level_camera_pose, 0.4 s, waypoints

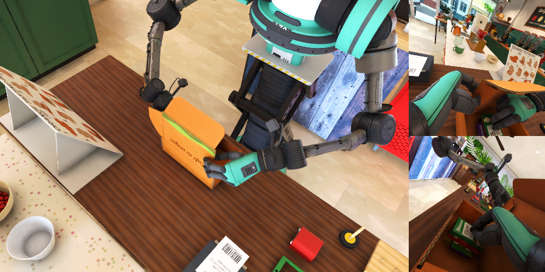R 33 802 561, 33 89 -30, 67 -45 -59, 0, tips 16 48 121, 25 52 126, 6 51 125, -10 43 56, -22 42 51. L 64 720 463, -66 50 56, 64 -1 77, 1, tips 13 -43 121, 23 -59 124, 6 -60 123, -10 -41 57, -21 -41 52. Base. Camera 1750, 5 80 60, 100 -6 0
R508700390533589470567455441000t500500500i500500500m500500500r500500500l500500500 L516680366434550556564499577001t500500500i500500500m500500500r500500500l500500500 B500500500

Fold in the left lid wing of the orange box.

R508703391533590471567456441000t500506498i497491497m499493497r500499500 L514680367434550556565499576000t504487496i499506499m500507498r499499499
